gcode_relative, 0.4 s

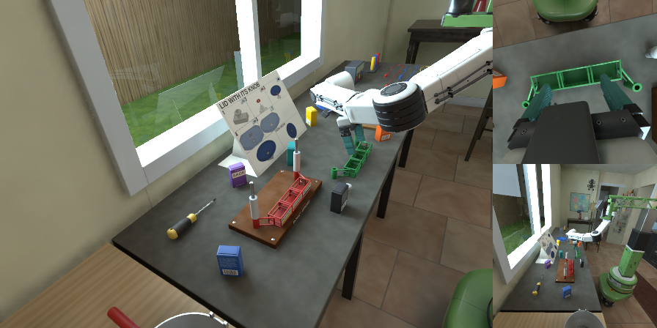R 666 93 75, -34 -4 -94, -14 99 0, 94. Base. Camera 302 997 622, 61 -58 -54, -73 -67 -10

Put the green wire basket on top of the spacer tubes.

G91 G1 X-7.5 Y-0.5 Z-21.5
